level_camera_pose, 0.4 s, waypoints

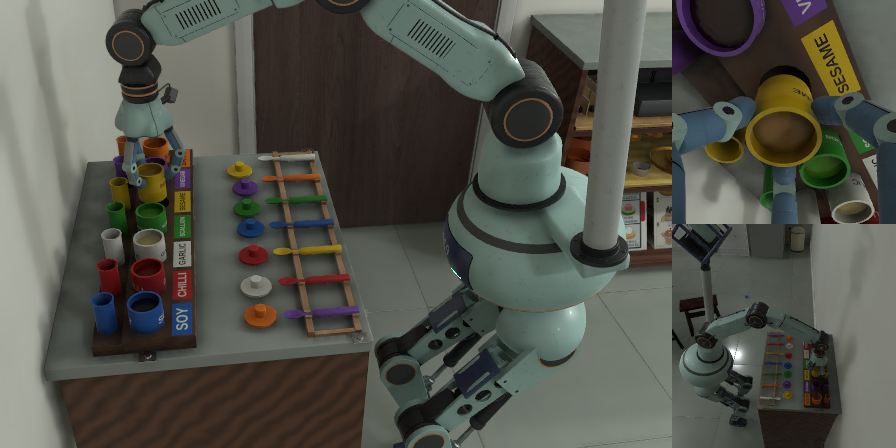R -305 684 1122, 0 100 0, 63 0 -77, 42, tips 0 -29 145, 25 14 146, -25 15 145. Base. Camera 776, 2 57 82, 100 -4 0
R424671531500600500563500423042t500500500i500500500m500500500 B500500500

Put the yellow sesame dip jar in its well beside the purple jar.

R424674531499600501563501423027t500527487i466480478m534481478
